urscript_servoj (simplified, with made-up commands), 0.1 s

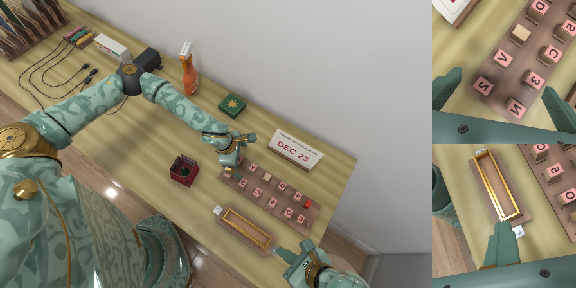R joints 74 49 -66 80 139 -105 137, 510 -241 1013, -13 52 -84, 97 24 0, 0. L joints 88 29 -94 94 -133 70 12, 564 64 982, 39 -26 -88, -64 -77 -6, 110. Torso joints 368. Base. Camera 331 -157 1734, 22 38 -90, 88 -47 1
right: servoj([1.2912, 0.8477, -1.1598, 1.3927, 2.4292, -1.8256, 2.3900])
right: rq_move(255)
left: servoj([1.5352, 0.5010, -1.6468, 1.6372, -2.3291, 1.2224, 0.2028])
left: rq_move(1)
set_torso([0.368])
set_base([0.000, 0.000, 0.0000])

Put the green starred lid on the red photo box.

left: servoj([1.5105, 0.5669, -1.6409, 1.6357, -2.4222, 1.2185, 0.3315])
left: rq_move(0)
set_base([0.000, 0.000, 0.0001])
